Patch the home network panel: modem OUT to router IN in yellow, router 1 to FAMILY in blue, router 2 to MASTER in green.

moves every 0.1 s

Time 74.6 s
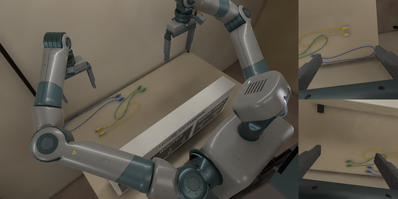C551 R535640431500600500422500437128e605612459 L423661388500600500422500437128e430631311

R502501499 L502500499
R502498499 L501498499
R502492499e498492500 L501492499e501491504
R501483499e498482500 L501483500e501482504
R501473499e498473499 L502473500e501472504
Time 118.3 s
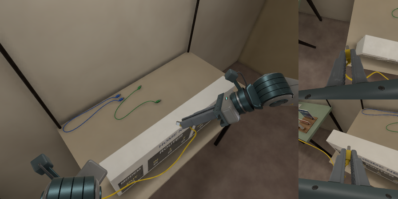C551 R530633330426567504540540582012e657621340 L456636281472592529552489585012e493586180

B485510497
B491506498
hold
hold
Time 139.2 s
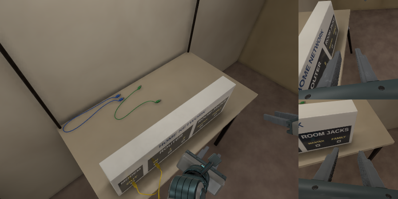C551 R633668363477567570596503529046e732614325 L558660317551560562577500437034e497604196

Re494480501
Re496478500
Re494478500
hold
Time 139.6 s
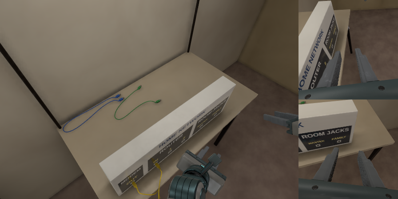C551 R632668363476567570596503529046e731608324 L558660317551560562577500437034e497604196

hold
hold
hold
hold
hold
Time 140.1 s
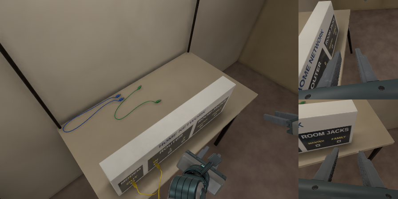C551 R633668363477567570596503529046e731605324 L558660317551560562577500437034e497604196

B501500500
B505499500
B510498501
B514497501
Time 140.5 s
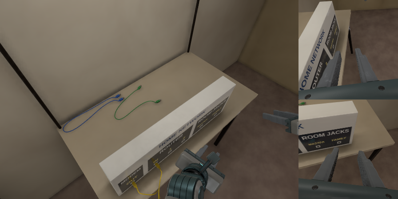C551 R631667365476567570596503529046e730605326 L557659319551560562577500437034e496604197

B518497501
B523496501
B527496501
B531495502
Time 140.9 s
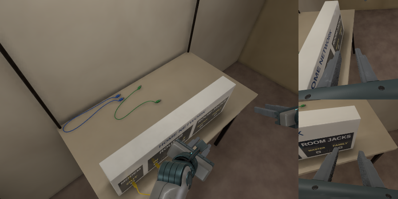C551 R626668373476567570596503530046e724605334 L552660326551560562578500437034e491604205

B535494502
B538494502
B541493502
B545493502
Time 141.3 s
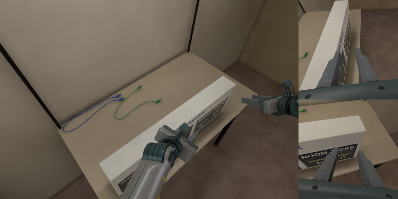C551 R614668388476567570595503530046e715605348 L541660341550560562578500437034e482604218

B548492503
B550492503
B552491503
B554491503
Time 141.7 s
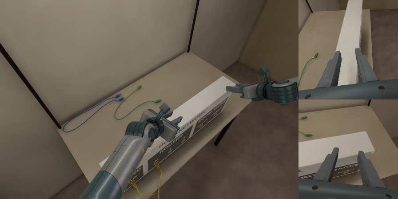C551 R601668406475567570595503531046e702605367 L527660359550560563579500438034e470604234

B556491503
B557491503
B558490503
B558490503
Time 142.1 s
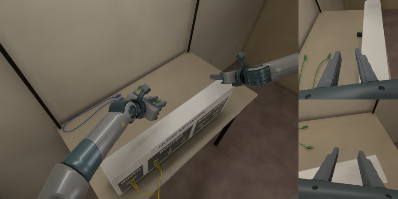C551 R585668427475567570595503532046e687605388 L512660379549560563579500439034e456604253

B559490503
B559490503
B559490503
B558491503
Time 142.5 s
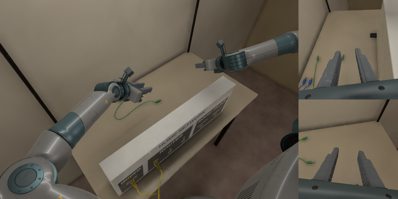C551 R570668448474567569594503533046e671605410 L497660399549560564580500440034e442604273

B557491503
B555491503
B553491503
B552491503
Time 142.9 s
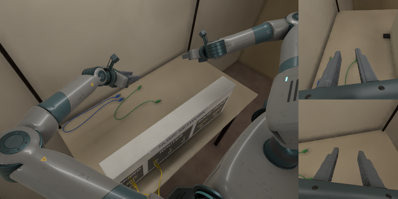C551 R556668465474567569594503533046e656605430 L484660415548560564580500440034e428604291

B550492503
B547492503
B543493503
B540493502
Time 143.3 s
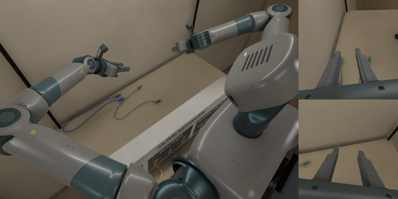C551 R543668482473567569594503534046e643605448 L471660432548560564581500441034e416604307

B537494502
B534494502
B530495502
B526496501
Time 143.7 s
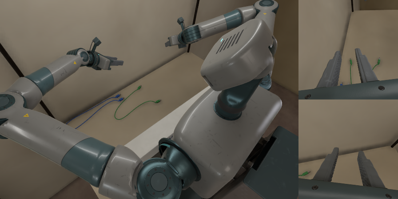C551 R532668495472567569594503535046e634605460 L461660444547560565581500441034e408604318

B522497501
B517497501
B513498501
B509499500
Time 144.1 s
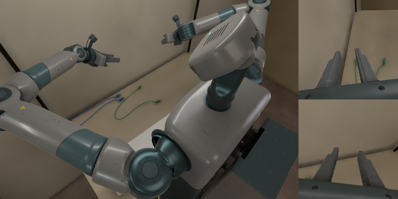C551 R527668500472567569594503535046e629605467 L456660449547560565581500442034e403604324

hold
hold
hold
hold
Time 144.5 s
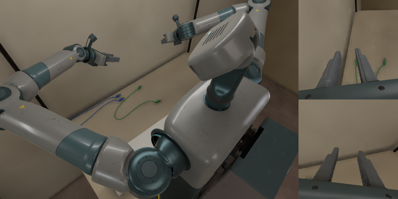C551 R528667500472567569594503535046e628606468 L456659449547560565581500442034e402604325

hold
hold
L499507499
L499514499
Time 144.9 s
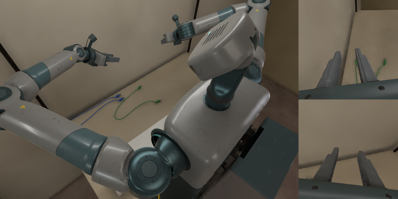C551 R527668500472567569594503535046e628605468 L456660450547560565581500442034e402604325

L497528500
L495541502
L493556503
L492566504501499500500
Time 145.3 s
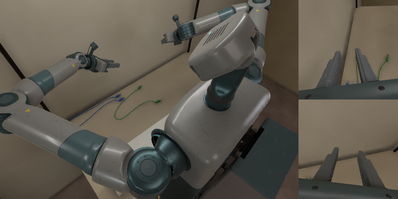C551 R527668500472567569594503535046e628605468 L455670451547560565581500441034e402612326

L492573505
L492575505
L492575505
L492576504501499500500
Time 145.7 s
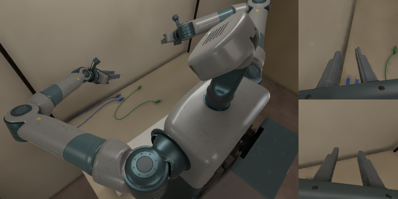C551 R527668500472567569594503535046e628605468 L452693453547559565581500442034e403629329

L491577504e514560506
L490577505e518561507
L491576505
L492575505500498500500
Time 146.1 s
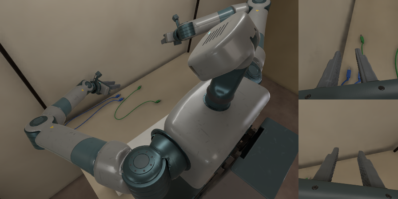C551 R527668500472567569594503535046e628606468 L449720455547559566581500442034e408649331

L492570504
L493562503
L494548502501499500500
L496535501
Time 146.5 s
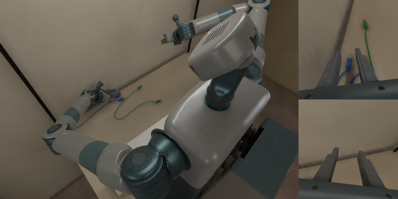C551 R527668500472567569594503535046e628606468 L447738457546559566582500443034e416665332

L497521500
hold
hold
L500502499
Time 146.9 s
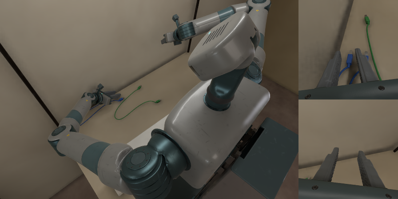C551 R527668500472567569594503535046e628606468 L446742457546558567582500443034e419670333

hold
hold
L501501499500500500497
L501502498
L501505498
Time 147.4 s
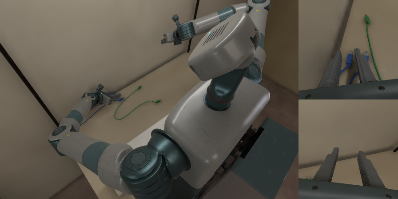C551 R527668500472567569594503535046e628606468 L446742457546558567582500443031e419670333

L501507498
L501508498
L500508499
L500507499
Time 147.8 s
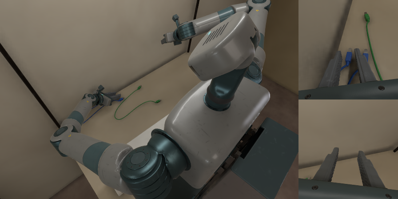C551 R527668500472567569594503535046e628606468 L446745457546558567582500443031e420671333

L500507499
L500508499
L500509499
L500508498
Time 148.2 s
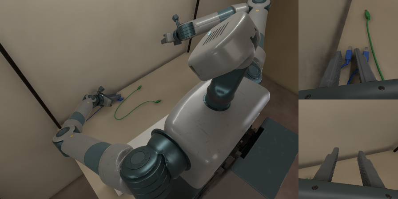C551 R527668500472567569594503535046e628606468 L446747457546558567582500443031e422673334

hold
L500500499
hold
hold
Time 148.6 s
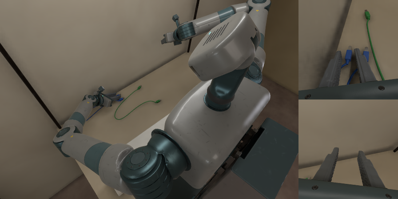C551 R527668500472567569594503535046e628606468 L446747457546558567582500443031e422674334

hold
hold
hold
L500500498500500500469
hold
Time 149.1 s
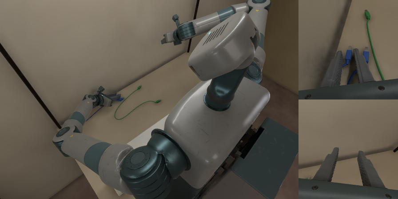C551 R527668500472567569594503535046e628606468 L446747457546558567582500443027e422673334

hold
hold
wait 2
R496503496500501500500 L501494499
R490506492500503500500 L501487498
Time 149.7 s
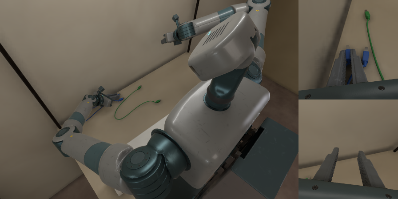C551 R527668500472567569594503535046e628605468 L446747457546558567582500443012e421673334

R480512486500506500500 L499474496
R471518481500509500500 L495464492500499500500
R461525474500512499500e414490523 L490452487
R454529470500514499500e397494520 L483445481500498500500
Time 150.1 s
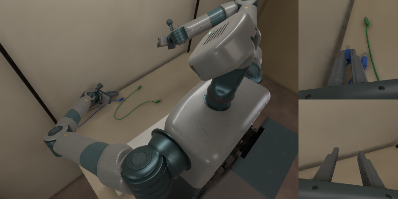C551 R521671497477567570596503529046e612603473 L446739456545559567583500444012e415666331

R450531466500516499500e386500514 L476442476500497500500
R448532464500516499500e388508507 L471441472500496500500
R448532462500516500500e389515498 L467442468500496500500
R448532462500516500500e397521492 L465442467500495500500
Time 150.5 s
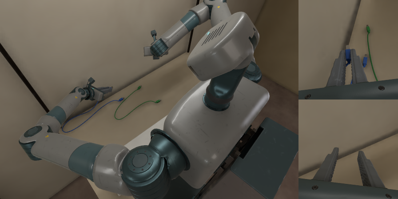C551 R504682486491568573599502510046e577604476 L437719448542559569585500448012e404650321

R449533462500516500500e402525485 L465442467500495499500
R449533462499516500500e407530478 L465442467500495499500
R449533462499516500500e413531473 L465442467500495499500
R449533462499516500500e417532470 L465442467500495500500
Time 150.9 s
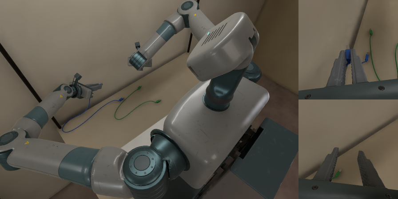C551 R488692475505568573600501492046e548613471 L426701438538558572588500453012e397637308

R450534463499516500500e423531464 L466445468500495500500
R452536464499516499500e426524459 L468448470500496500500
R455540466499514500500e433526457 L473456475500497500500
R458545469500513500500e441532456 L479464480500497500500
